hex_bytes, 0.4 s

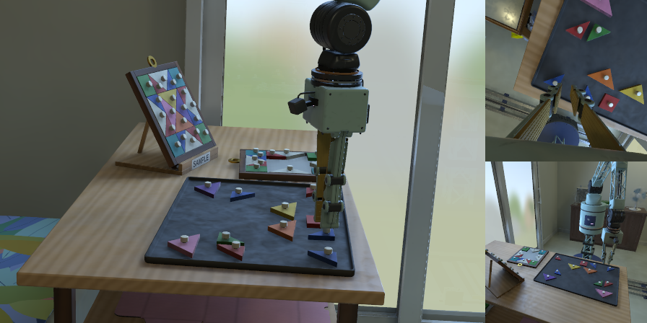R 174 451 1414, 0 100 1, -23 -1 97, 25. Camera 1293, 1 25 97, 100 -4 0

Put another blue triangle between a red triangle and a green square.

825682862800800800DBF
